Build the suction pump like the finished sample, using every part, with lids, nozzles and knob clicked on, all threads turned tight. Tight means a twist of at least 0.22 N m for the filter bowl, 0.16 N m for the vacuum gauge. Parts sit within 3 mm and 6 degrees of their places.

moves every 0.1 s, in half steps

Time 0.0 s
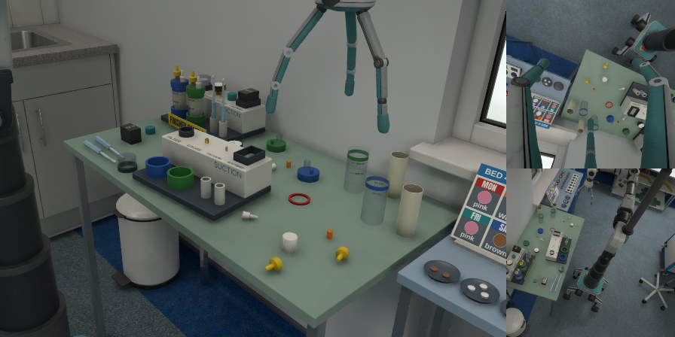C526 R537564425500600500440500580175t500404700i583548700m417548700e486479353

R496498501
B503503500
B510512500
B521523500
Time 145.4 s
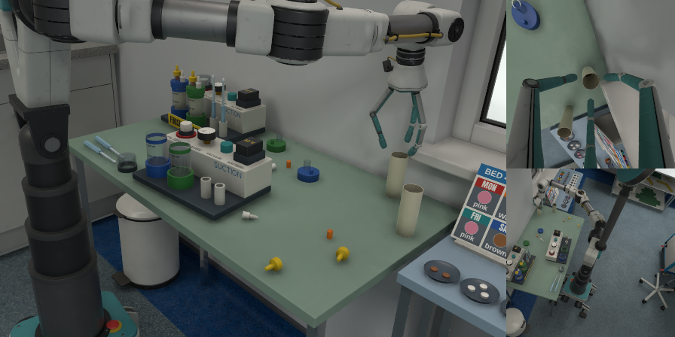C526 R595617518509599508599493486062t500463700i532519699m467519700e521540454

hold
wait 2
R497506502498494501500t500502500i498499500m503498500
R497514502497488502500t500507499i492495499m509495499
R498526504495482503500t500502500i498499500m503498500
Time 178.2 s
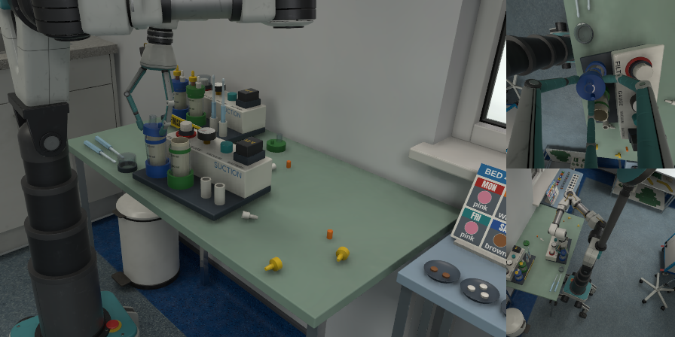C526 R446616530493599489599509512050t500469698i527516699m472518699e519532483

R493502497520500484500
R496502501515500487500
R497500502510500490500
hold
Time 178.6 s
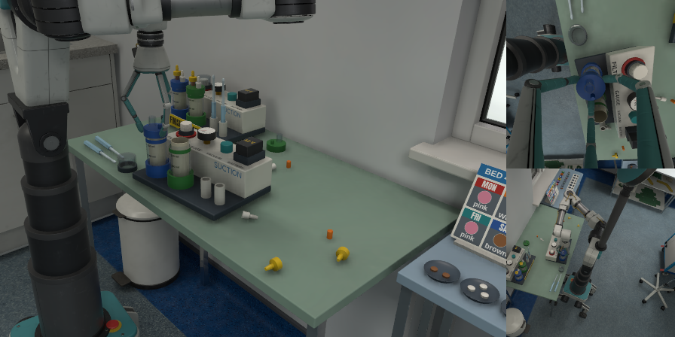C526 R446617530500600498599500513050t500469698i527516699m472518699e519530484

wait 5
R497500500
hold
hold
R497506500
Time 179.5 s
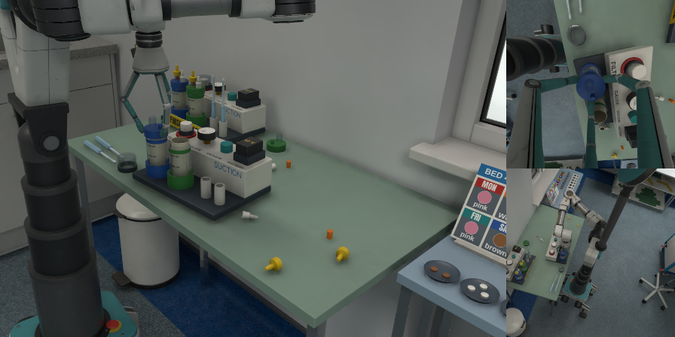C526 R447617530502600499599499513050t500469698i527516699m472518699e519530484

R497512500
R497516500i457476481m543475481
R497520500
R498524501i458477482m542475482
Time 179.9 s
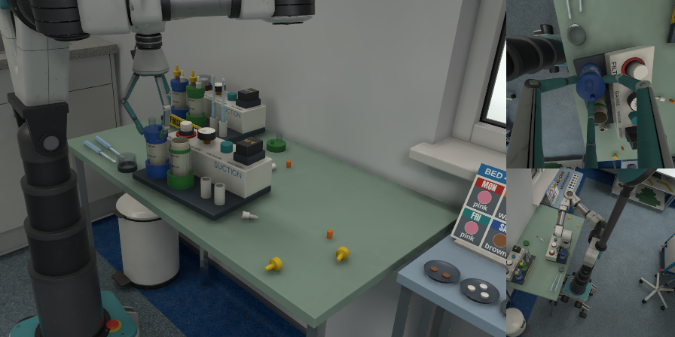C526 R447618530502600499599498513050t500469698i526516699m472517699e519531484

R498528501t500531490i459475482m541475483e502514496
Re502512496
hold
R500516500
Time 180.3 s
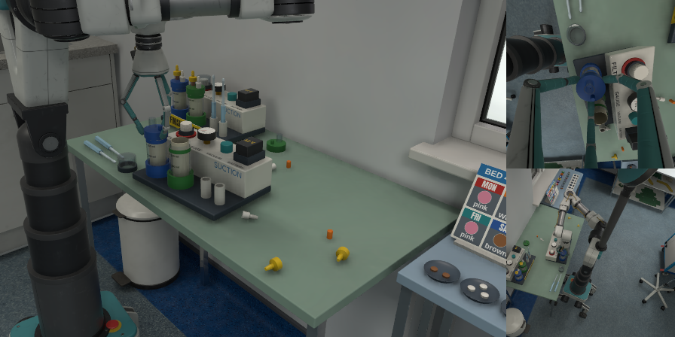C526 R446618530502600499599498513050t500470697i526517698m472518698e519530484

R500508500
R500500500
R498496501
R497496500
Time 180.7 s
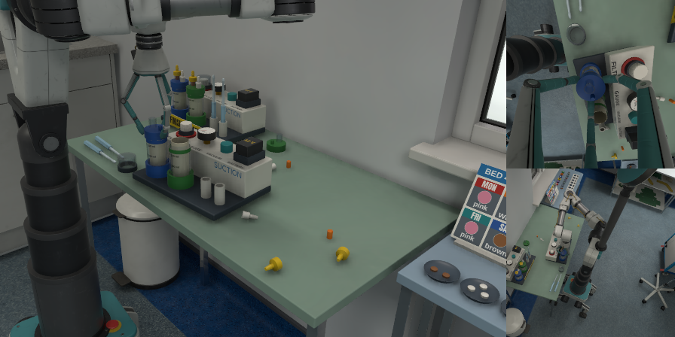C526 R447618530502600499599498513050t500470697i526516698m472517699e519530484

hold
hold
hold
Rt500516497i479487494m522487494
Rt500499500i500500501m500500501
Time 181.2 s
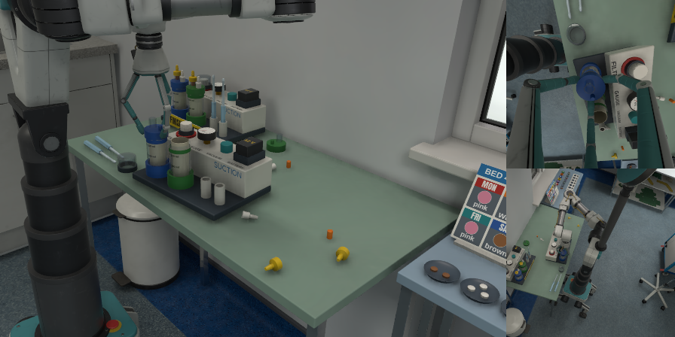C526 R447618530502600499599498513050t500470697i526516698m472517699e519530484

Ri501500500m499500500
Rt500499500i501501500m499501500
Rt500499499i501501499m499501499
Rt500498500i501501500m498501500
Rt500492501i508504500m494503500
Rt500492502i507503501
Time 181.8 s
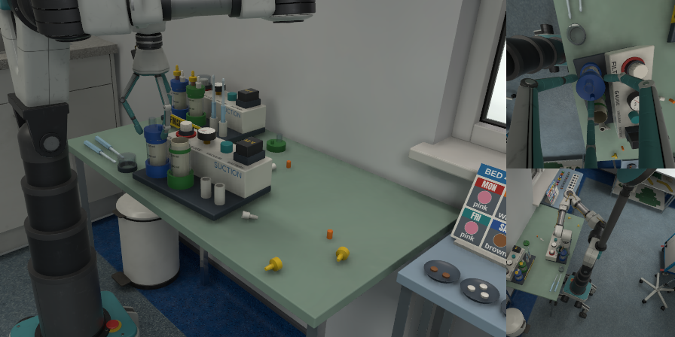C526 R447618530502600499599499513065t500461698i533520699m466521699e519530484

hold
hold
Ri501500500m499500500
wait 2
R497462502t500497500i502501500m498501500
R501428504
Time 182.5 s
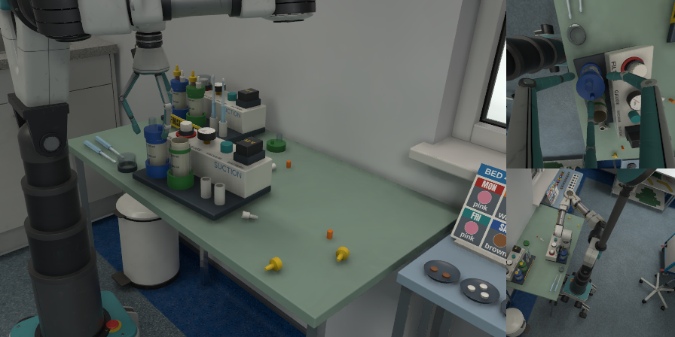C526 R447616530501600499599499512074t500456699i537522700m463522699e519529484

R524406524i502501500
R555414544
R590454569e504480453
R617500587e509508457
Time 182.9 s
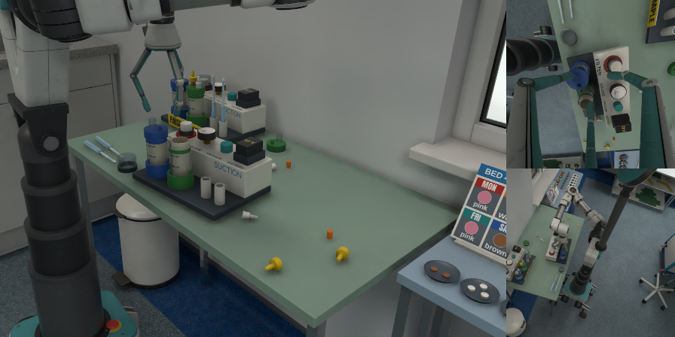C526 R456604537501600499599499512076t500455699i539522700m462522699e519523479

R631534597e506526474
R637552602e507536485
R640558603e504542502
R640560603503500500500e500542514
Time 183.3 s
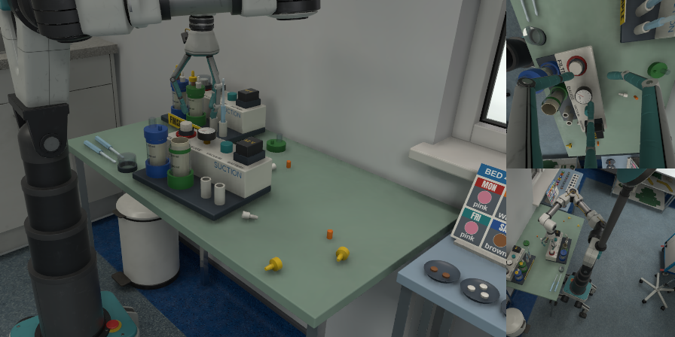C526 R474611550501600499599500512076t500455699i539522700m462522699e520527477

R642560603e499540523
R642560603e495538538
R641560601
R640560603
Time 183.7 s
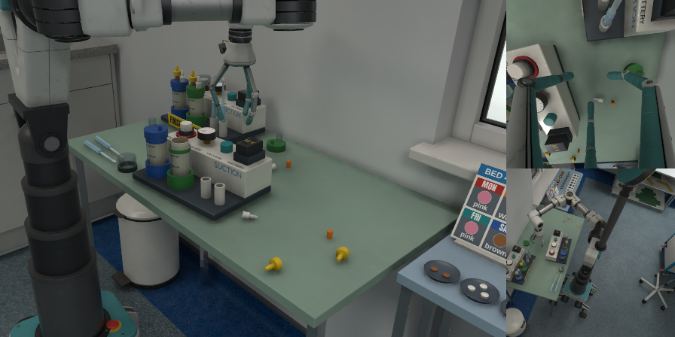C526 R499621568500600499599501512076t500455699i539522700m462522699e519533483

R638560604
R636560600
R613560585
R583558564
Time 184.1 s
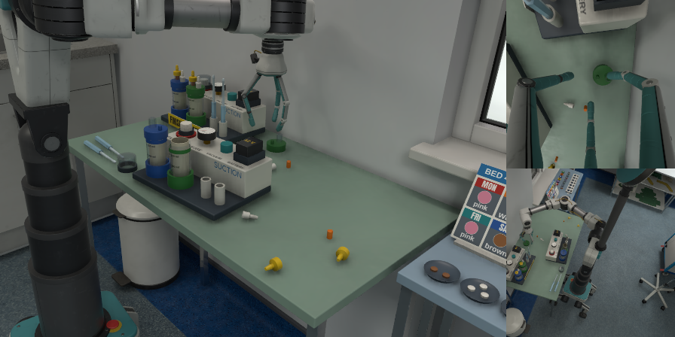C526 R518630581499600499599501512076t500455699i539522700m462522699e516540495

R549544539
R525528522
R510512510502500499500
hold
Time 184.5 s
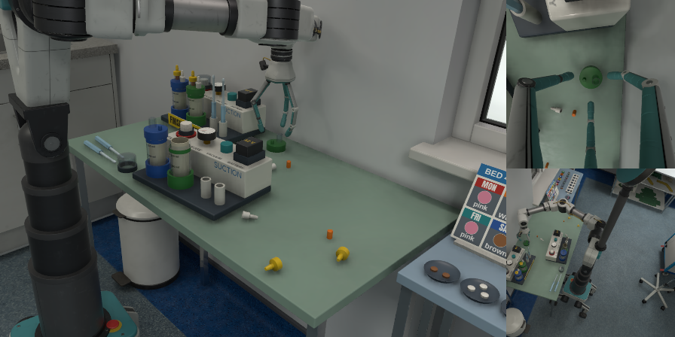C526 R525636586500600499599500512076t500455699i539522700m462522699e514544500

hold
hold
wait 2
R497498500500510500500
R496500501500520500500
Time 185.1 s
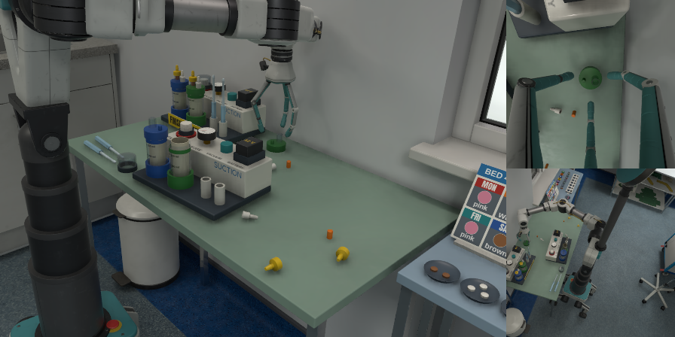C526 R525636587500600500599500512076t500455699i539522700m462522699e513544500

R496502501500534500500
R496502501500544500500
R496502501500550500500
R497502500500552500500
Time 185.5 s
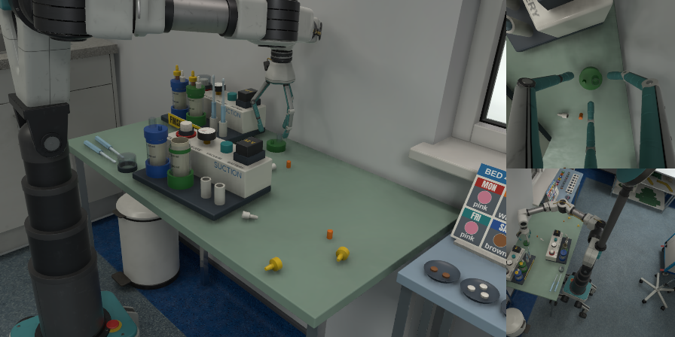C526 R524637587500600500600500495076t500455699i539522700m462522699e513545500

R497504500500552500500
R497504500500554497500
R497504500500554497500
R496504501499554498500
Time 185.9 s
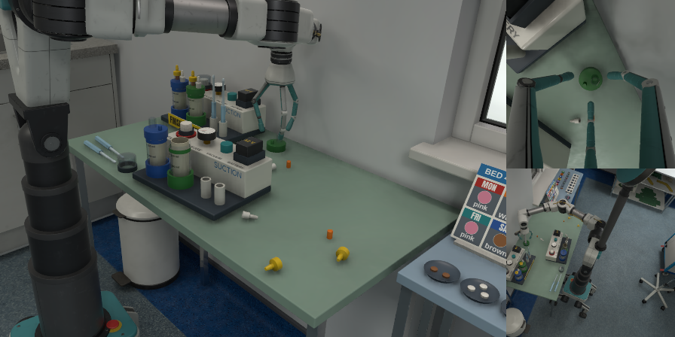C526 R524638587500600500593500464076t500455699i539522700m462522699e513545500

R496504501500552500500
R496506501500552500500
R497518500500546500500
R497532500500536500500
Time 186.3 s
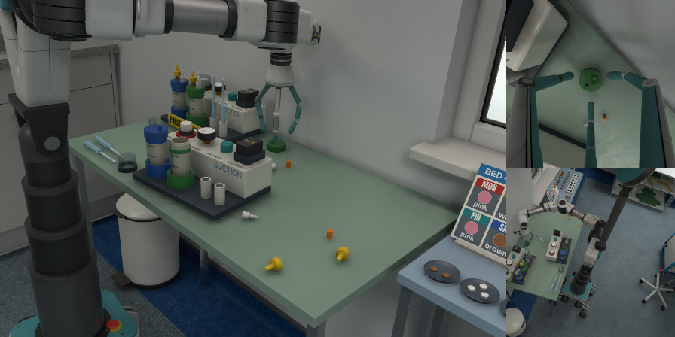C526 R524639587500600500580500440076t500455699i539522700m462522699e513546500

R497548500500524500500
R498556501
R498544501
hold
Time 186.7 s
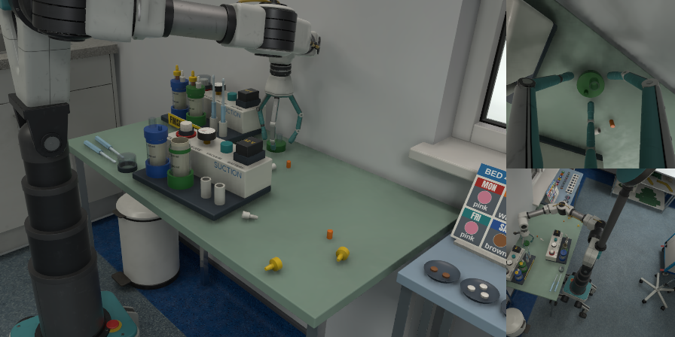C526 R524647587500600500573500432076t500455699i539522700m462522699e512550502

hold
hold
hold
Rt500503500i498499500m502498500
Rt500505500i496498500m504497500
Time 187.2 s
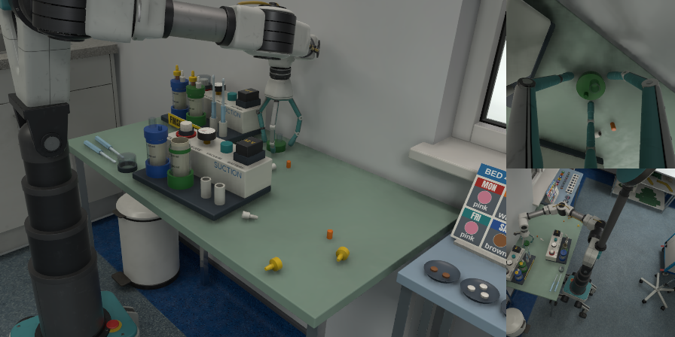C526 R524649587500600500573500432075t500456699i538522700m462522699e512551502

hold
Rt500505500i496498500m504498500
Rt500505500i496497500m504498500
Ri496497500m504498500
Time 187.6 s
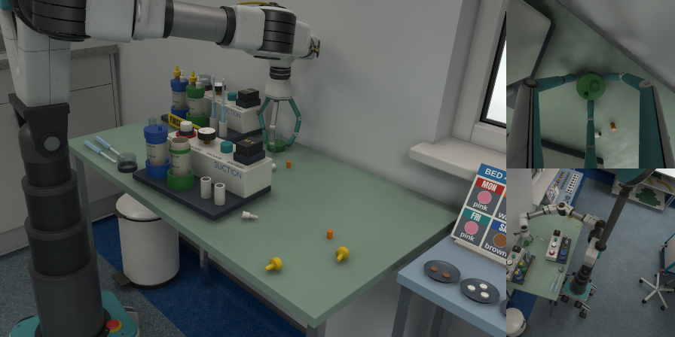C526 R524648587500600500573500432063t500463699i533519700m467519699e512551502

Rt500504500i496497500m504498500
Rt500504500i495498500m504498500
Rt500504500i495498500m504498500
Rt500504499i493496498m506496499
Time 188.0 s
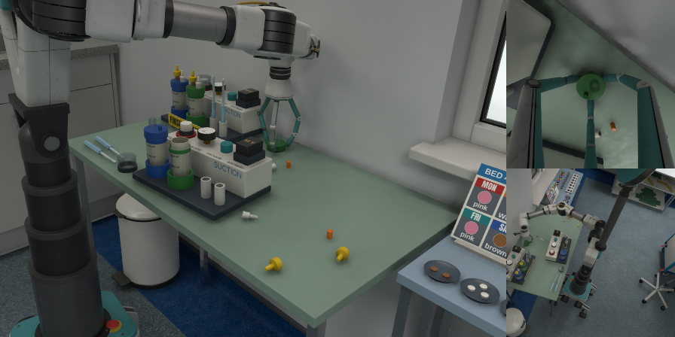C526 R524648587500600500573500432056t500466699i530517700m470517699e512551502

Rt500517496i478487493m522487494
Rt500529491i464478486m537479486
Rt500533489i460476483m542477482
Ri460476483m541477483
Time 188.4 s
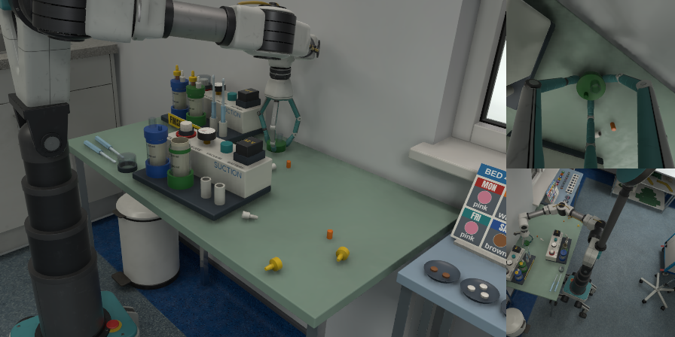C526 R524648587500600500573500432051t500469698i528516699m472517699e512551502

Rt500530491m541476483
Ri459475483
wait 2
R497466500
R495430496500498500500
R486388488500490500500e519436472
